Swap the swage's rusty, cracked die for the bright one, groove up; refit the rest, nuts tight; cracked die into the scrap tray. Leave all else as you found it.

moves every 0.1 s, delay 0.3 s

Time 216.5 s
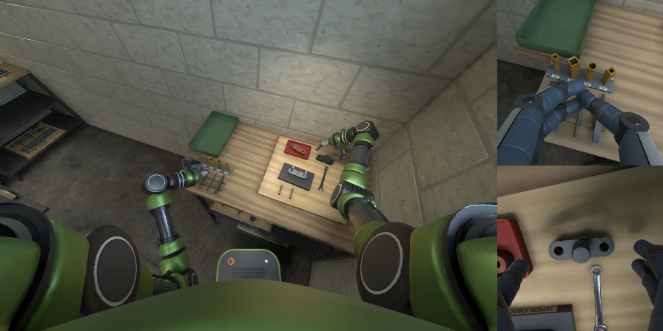C558 R611687389504599510589500455116t500433645i512566647m488566647e583632300 L443664350514566574598500482000t500505645i512496646m488496646e446655236 E500558

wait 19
R499501499
R499511499
R498522498
R498529498
R499530498
R499527499
R499522499
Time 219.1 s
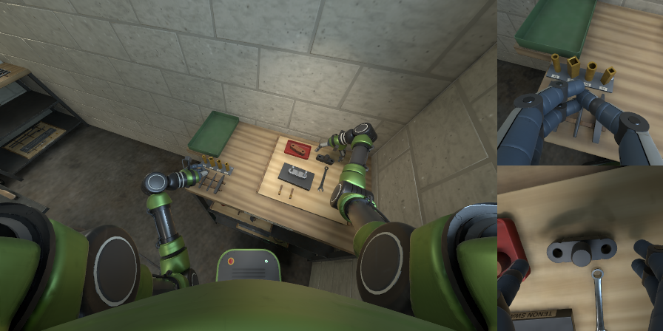C558 R611691389504599509589501455116t500433645i512566647m488566647e583632300 L443664350514566574598500482000t500505645i512496646m488496646e446655236 E500558

R499514499
hold
hold
hold
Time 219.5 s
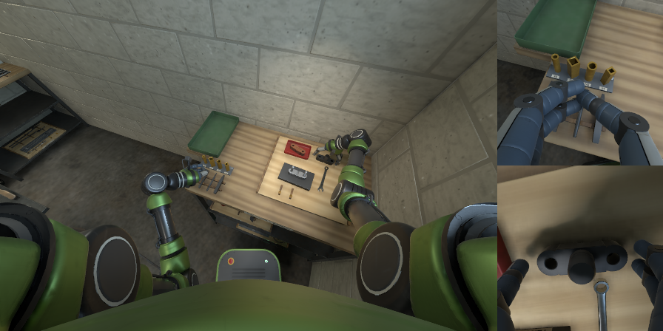C558 R611700389504599509589501455116t500433645i512566647m488566647e583631301 L443664350514566574598500482000t500505645i512496646m488496646e446655236 E500558

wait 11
Rt500501500i500499500
R500498499t500510500i500491500m500491500
Rt500512500i500488500m500488500
Rt500512500i500488500m500489500
Rt500510500i500489500m500489500
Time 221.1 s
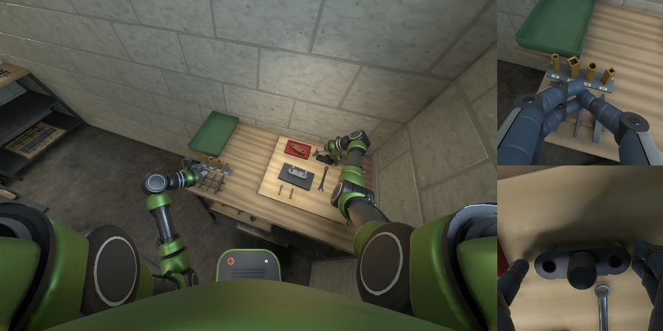C558 R611701389504599510589500455115t500434645i512565647m488565647e583631301 L443664350514566574598500482000t500505645i512496646m488496646e446655236 E500558

Rt500508501i500495501m500495501
Rt500521500i500485501m500485501
Rt500534498i500475500m500476500
Rt500534497i500474500m500474500
Rt500536496i500471499m500471499
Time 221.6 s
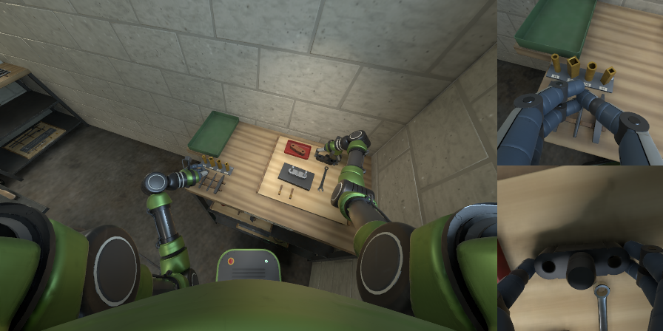C558 R611701389504599509589500455095t500443645i512556647m488556647e583631301 L443664350514566574598500482000t500505645i512496646m488496646e446655236 E500558

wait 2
R500497498
R499491498
R499484498
R495472497
R488464493
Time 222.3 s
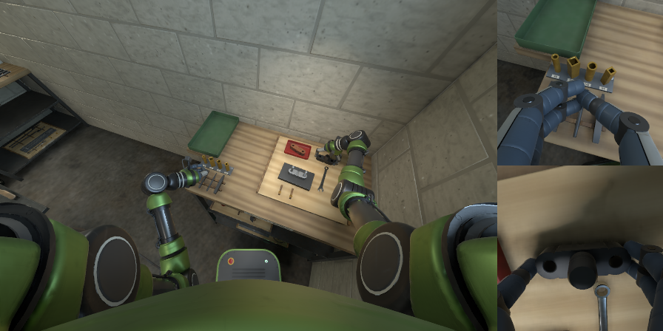C558 R611701389504599509589500455093t500446645i512555647m488555647e583631301 L443664350514566574598500482000t500505645i512496646m488496646e446655235 E500558

R473461484
R460465476
R450470470
R446473468
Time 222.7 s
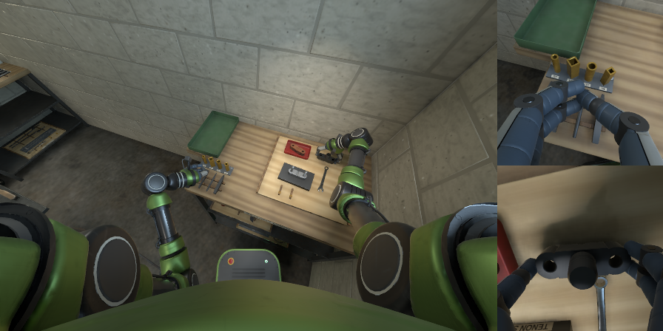C558 R610696388504599509589501455093t500446645i512555647m488555647e582633299 L442664350514566574598500482000t500505645i512496646m488496646e445655235 E500558

R444473468500499500500
R444473467
R445474467
R445475467
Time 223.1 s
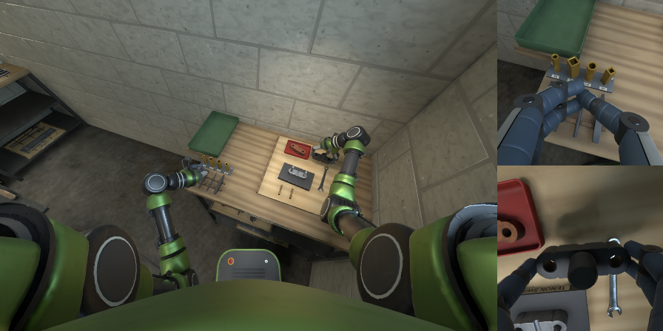C558 R597686381504599510589500455093t500446645i512555647m488555647e573642289 L443664350514566574598500482000t500505645i512496646m488496646e446655235 E500558

R447476469
R451477471500499500500
R460481477
R470485482
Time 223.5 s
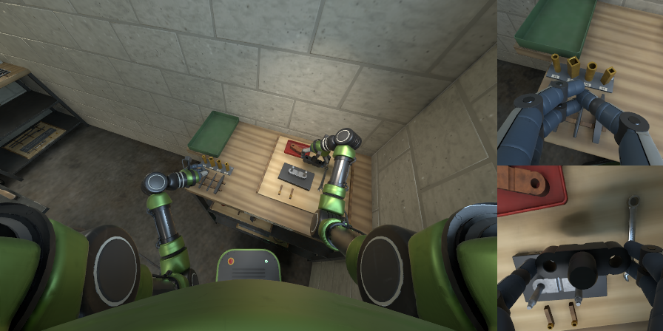C558 R580679371505599510590500456093t500446645i512555647m488555647e565648279 L443664350514566574598500482000t500505645i512496646m488496646e446655235 E500558

R482490489
R491494494
hold
hold
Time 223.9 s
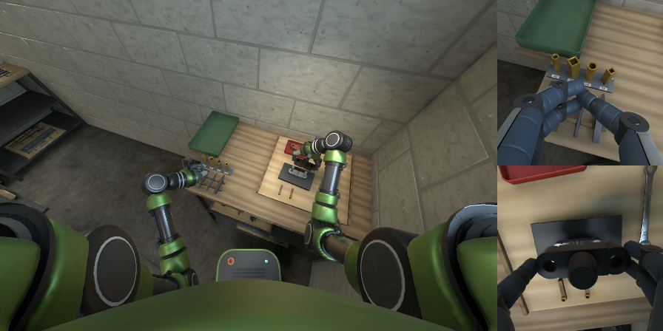C558 R566673363505599510590500456093t500446645i512555647m488555647e560651273 L443664350514566574598500482000t500505645i512496646m488496646e446655236 E500558

hold
hold
hold
hold
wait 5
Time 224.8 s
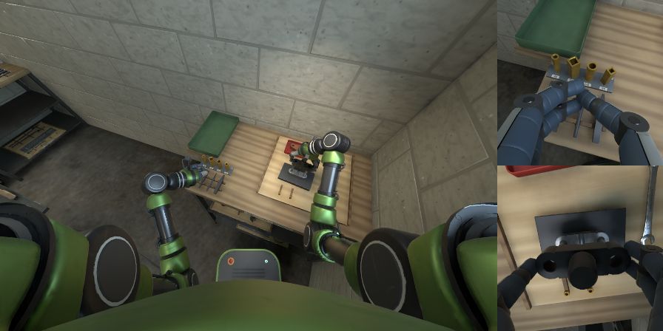C558 R564673362504599510590500457093t500446645i512555647m488555647e559652272 L443664350514566574598500482000t500505645i512496646m488496646e446655236 E500558

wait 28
R499498498
R499505498501499499500
R499512497
R499516497501499498500
R499514498
R499511499
R499509499
R500509498
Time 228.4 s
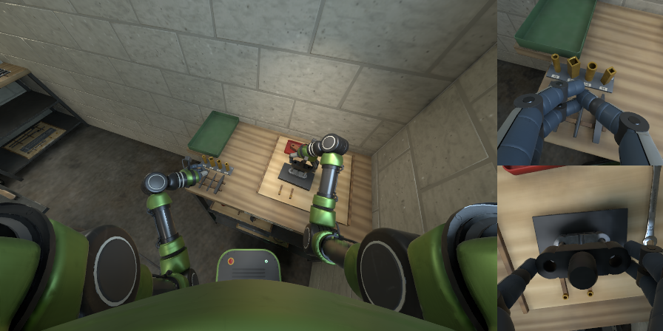C558 R564676362505599510590500457093t500446645i512555647m488555647e558652270 L443664350514566574598500482000t500505645i512496646m488496646e446655236 E500558

R500509498
hold
R500502499
hold
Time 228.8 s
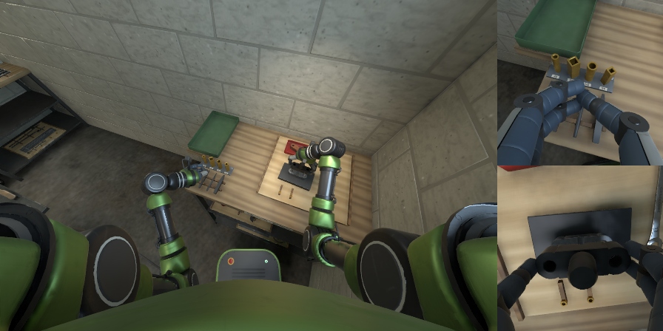C558 R564680362506599511590499457093t500446645i512555647m488555647e558653268 L443664350514566574598500482000t500505645i512496646m488496646e446655236 E500558

hold
hold
hold
hold
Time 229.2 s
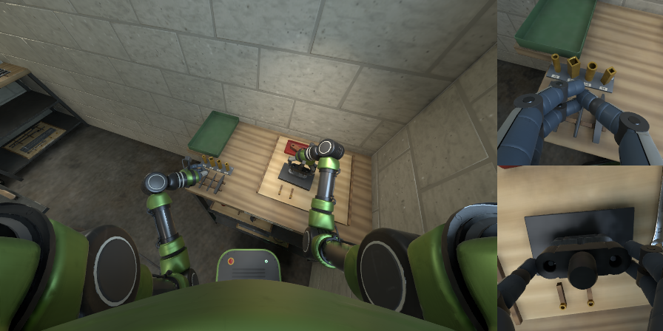C558 R564683362506599511590499457093t500446645i512555647m488555647e558653268 L443664350514566574598500482000t500505645i512496646m488496646e446655236 E500558

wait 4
R499504499
R499510499
R499516498
R500516498
R500513498
R500510499
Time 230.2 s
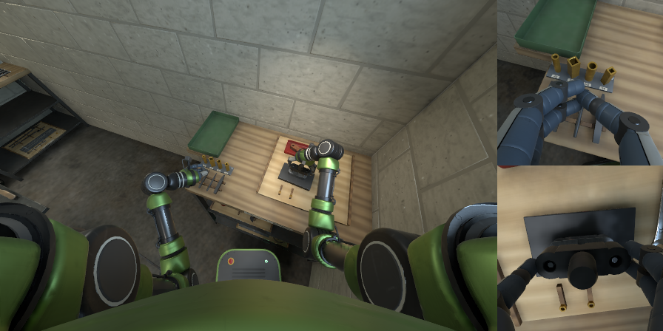C558 R564684362506599511590499457093t500446645i512555647m488555647e558653267 L443664350514566574598500482000t500505645i512496646m488496646e446655236 E500558

hold
hold
hold
hold
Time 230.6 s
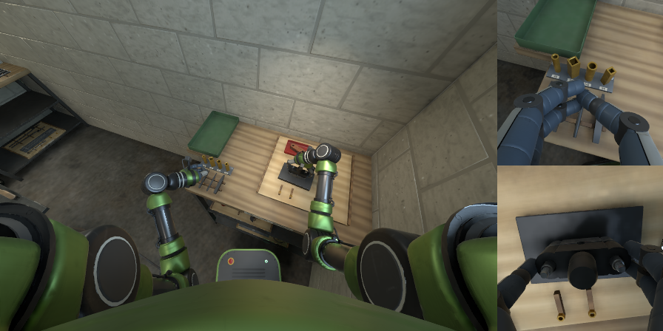C558 R564689362506599511590499457093t500446645i512555647m488555647e557653266 L443664350514566574598500482000t500505645i512496646m488496646e446655236 E500558

hold
hold
hold
hold
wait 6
